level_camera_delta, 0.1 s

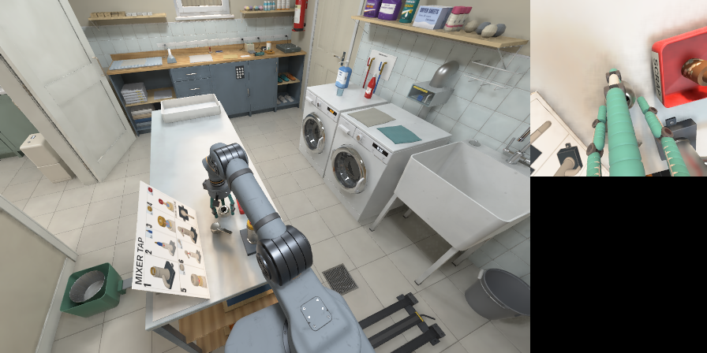R -200 819 626, 0 100 0, 73 0 68, 74. Base. Camera 1696, 0 69 73, 100 0 0

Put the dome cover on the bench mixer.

R500500499500500500500 B500500500
